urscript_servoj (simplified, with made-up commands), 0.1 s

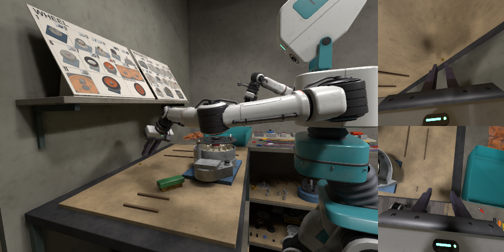R joints 115 76 -86 122 -84 93 -141, 428 -320 1064, 38 5 -93, 14 -99 0, 60. L joints 82 22 -81 57 -121 55 16, 770 164 925, 65 -8 -75, 35 92 20, 23. Torso joints 331. Base. Camera 154 806 1153, 50 -86 -11, -87 -50 -3
right: servoj([1.9997, 1.3205, -1.5076, 2.1304, -1.4716, 1.6169, -2.4532])
right: rq_move(135)
left: servoj([1.4306, 0.3791, -1.4060, 0.9883, -2.1100, 0.9655, 0.2738])
left: rq_move(209)
set_torso([0.331])
set_base([0.000, 0.000, 0.0000])

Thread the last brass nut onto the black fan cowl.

left: servoj([1.3828, 0.2968, -1.3629, 0.8076, -2.1628, 0.8324, 0.4524])
set_base([0.000, 0.000, -0.0001])
